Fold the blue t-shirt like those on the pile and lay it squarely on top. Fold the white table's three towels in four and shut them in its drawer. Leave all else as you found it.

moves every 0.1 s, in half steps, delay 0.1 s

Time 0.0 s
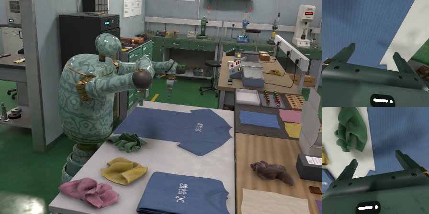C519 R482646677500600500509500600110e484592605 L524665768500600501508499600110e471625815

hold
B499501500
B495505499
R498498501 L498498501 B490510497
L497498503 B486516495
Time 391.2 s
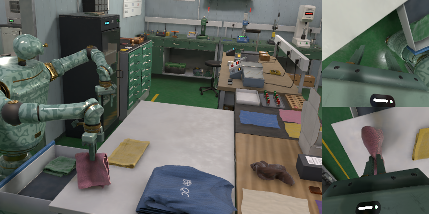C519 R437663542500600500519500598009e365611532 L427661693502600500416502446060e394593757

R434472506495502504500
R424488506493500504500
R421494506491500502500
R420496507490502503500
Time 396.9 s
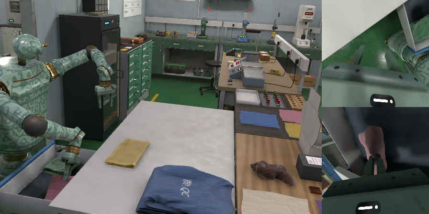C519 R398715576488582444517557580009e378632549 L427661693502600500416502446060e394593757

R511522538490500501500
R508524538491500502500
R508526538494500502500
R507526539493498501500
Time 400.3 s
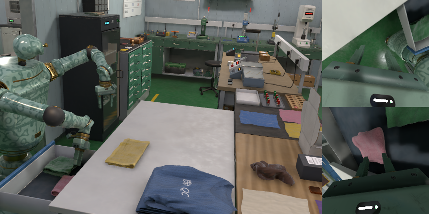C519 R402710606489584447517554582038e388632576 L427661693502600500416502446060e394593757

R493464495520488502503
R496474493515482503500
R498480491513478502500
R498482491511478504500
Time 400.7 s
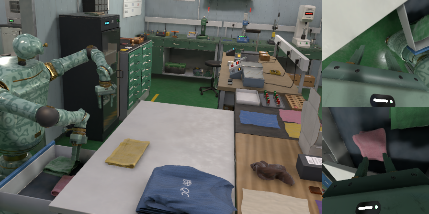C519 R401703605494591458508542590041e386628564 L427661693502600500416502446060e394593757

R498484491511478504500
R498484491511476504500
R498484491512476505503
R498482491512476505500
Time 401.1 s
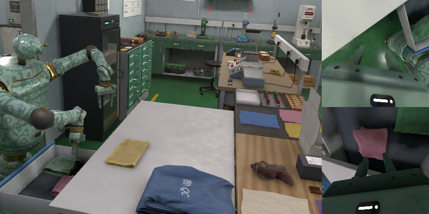C519 R401699603498594467489533594041e382628555 L427661693502600500416502446060e394593757

R498482491513476502504
R498482491513476502500
R496484493513476502500
R496484493511476504500e479512468
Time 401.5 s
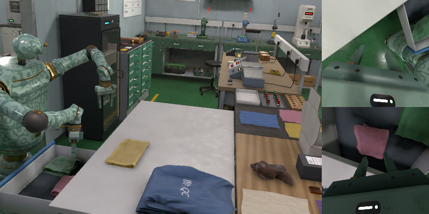C519 R401696601501597474474525593045e379628549 L427661693502600500416502446060e394593757

R496482493511476504500
R498482491511476504500
R496482493514476504503
R495482491514476504500
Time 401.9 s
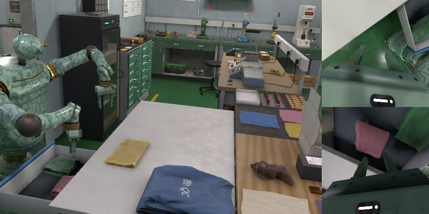C519 R400692600502599483457516589045e374630543 L427661693502600500416502446060e394593757

R495482491511478504500
R496484493511478504500
R496484493511476504500
R496484493511478504500
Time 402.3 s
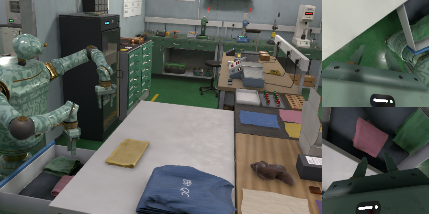C519 R399689598501600493442507581048e369631537 L427661693502600500416502446060e394593757

R496484495510482502500
R497488497507486502500
R497492497506490500500
hold
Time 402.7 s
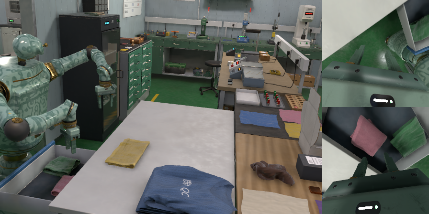C519 R399686597500600499432501574048e366631534 L427661693502600500416502446060e394593757

hold
hold
R504498502500496500500
R508496504500490500503
R512496505500486500500
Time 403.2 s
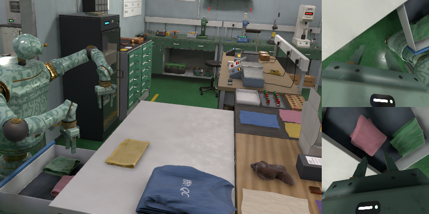C519 R399686597500600500430500572048e365631534 L427661693502600500416502446060e394593757

R516494507500482500500
R519494507500476500500
R523492509500474500500
R523494509500472500500
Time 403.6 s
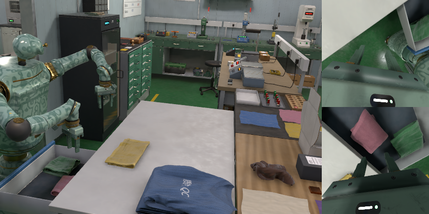C519 R402685598500600500422500563051e367631535 L427661693502600500416502446060e394593757

R526492509500472500500
R525492511500472500500
R525492508499472498500
R525494508500472497500e511512517
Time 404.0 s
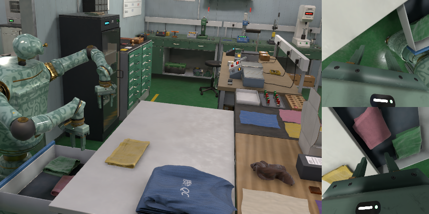C519 R408684600499600500411499545051e370632539 L427661693502600500416502446060e394593757

R523494509502472499500e511512517
R525492511500472500500e513508518
R526490509499474498503
R523492509500474500500
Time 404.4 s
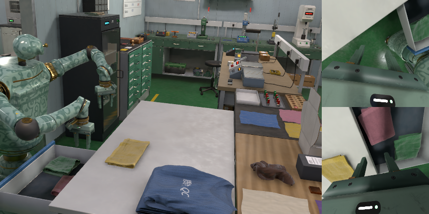C519 R413682602500600500403500526051e373633542 L427661693502600500416502446060e394593757

R523494509500472500500
R525494511500472500500
R525494508500472497500
R523492509500472497500
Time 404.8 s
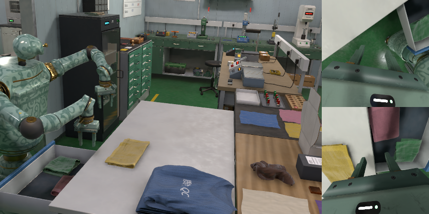C519 R419681604499600500400499506054e376634547 L427661693502600500416502446060e394593757

R523492509500472500500
R525492511500472500500
R526494509500474500500
R525492508500474497500
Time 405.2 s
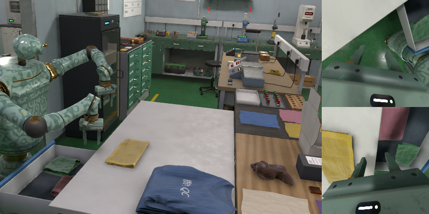C519 R425680606500600500401500483054e379635552 L427661693502600500416502446060e394593757

R525492508500472497500
R527498511497472497500
R533504511496472495500
R536504512496474495500
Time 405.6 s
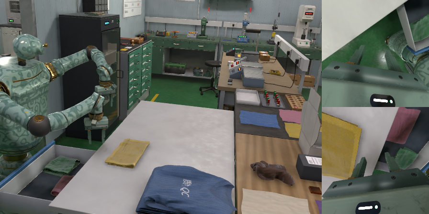C519 R430679607500600499406500466054e381635556 L427661693502600500416502446060e394593757

R535504510496474495500
R535504510495474494500
R534506513495472494503
R534506513496472493500
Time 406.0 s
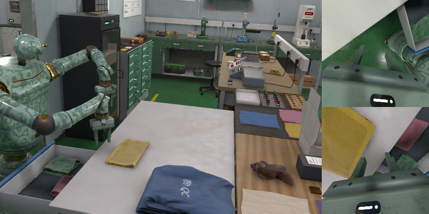C519 R438680610504600496416502447054e384637565 L427661693502600500416502446060e394593757

R534506513496474493500e506516535
R536504512495474494500
R536504512496474495500
R536506512496472495500
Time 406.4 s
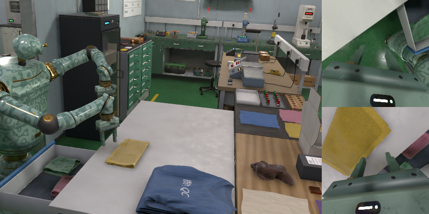C519 R445681612508600495426502433057e385639570 L427661693502600500416502446060e394593757

R535506510496472493500
R534504513496474493500
R534504513496474493500
R536504512495472494500
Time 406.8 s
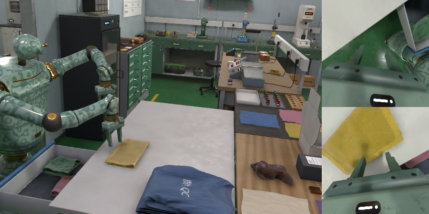C519 R453683614512599494441502419057e387639577 L427661693502600500416502446060e394593757

R536504512495472494500
R537504513496474493500
R534504513496474493503
R533504511496476495500
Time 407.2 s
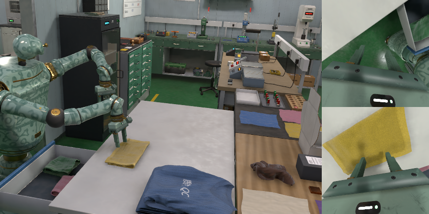C519 R460684616517598494458501409057e388637585 L427661693502600500416502446060e394593757

R529502510496478495500
R521500509499484496500
R514500504499488496500
R507500502
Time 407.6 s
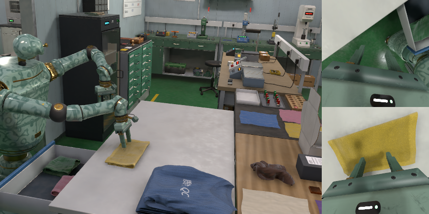C519 R466685618521598494473500404060e389633592 L427661693502600500416502446060e394593757

hold
hold
hold
R499510498
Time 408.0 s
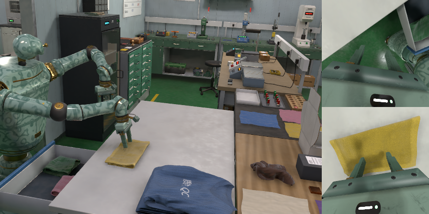C519 R468685619522597494475500403060e389633593 L427661693502600500416502446060e394593757

R499520498
R497526497
R497526497
R498526494
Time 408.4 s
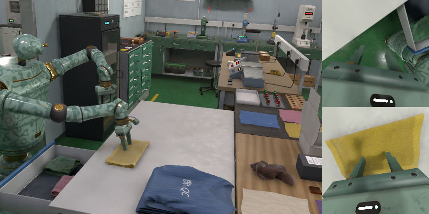C519 R467689618522597494475500403060e389634593 L427661693502600500416502446060e394593757

R497524497
R497516497
hold
R500498500
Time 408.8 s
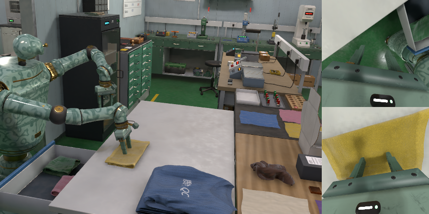C519 R467694617522597494475500403060e388637593 L427661693502600500416502446060e394593757

hold
hold
R500502500
R500506500
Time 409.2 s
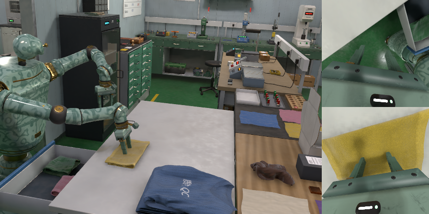C519 R467693618522597494475500403060e388637593 L427661693502600500416502446060e394593757

R497508500
R497508500
hold
hold
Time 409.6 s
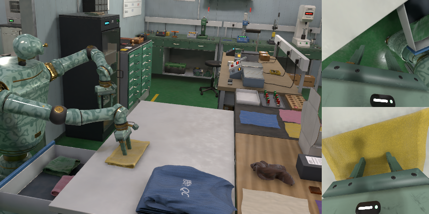C519 R467695618522597494475500403060e388637594 L427661693502600500416502446060e394593757

R500500500
hold
hold
R500502500
R499504498
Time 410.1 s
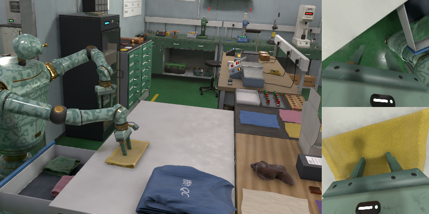C519 R467695618522597494475500403060e388637594 L427661693502600500416502446060e394593757

hold
hold
hold
R498504501
R498506501
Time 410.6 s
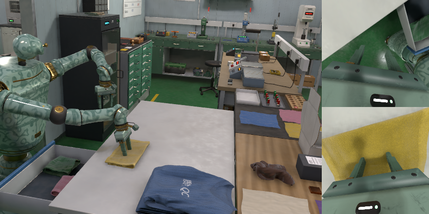C519 R467696617522597494475500403060e388637594 L427661693502600500416502446060e394593757

hold
hold
R499504498500500500493
hold
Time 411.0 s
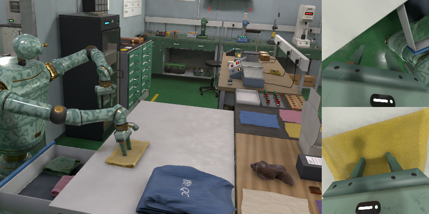C519 R467696618522597494475500403060e388637594 L427661693502600500416502446060e394593757

hold
hold
R498504501500500500496
hold
hold
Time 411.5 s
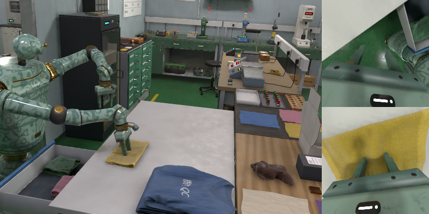C519 R467696617522597494475500403050e388637594 L427661693502600500416502446060e394593757

hold
R500504500501500502494
hold
R498504501500500500500
